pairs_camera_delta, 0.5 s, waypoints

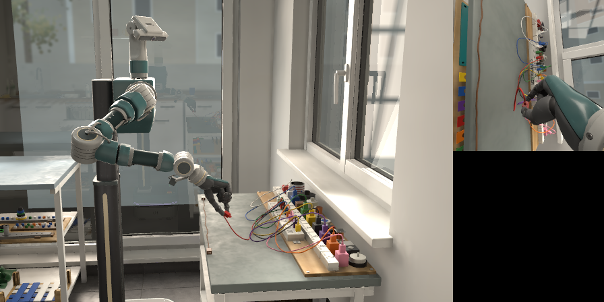R -8 208 1624, 41 90 -15, 62 -16 76, 5, tips 14 33 124, 16 60 125, 7 45 63, -10 43 57, -22 42 51. Base. Camera 1434, 1 -98 -20

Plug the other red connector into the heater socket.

position x=+61 y=-24 z=+97 rotation rx=+22.3 ry=+1.9 rz=-8.6 grip=-5 thumb thumb_x=+2 thumb_y=+10 thumb_z=-2 index index_x=+2 index_y=-9 index_z=-2 middle middle_x=+0 middle_y=+0 middle_z=+0 ring ring_x=+0 ring_y=+1 ring_z=-1 little little_x=+0 little_y=+0 little_z=+1 | base forward=+0 left=+0 turn_left=+0.0
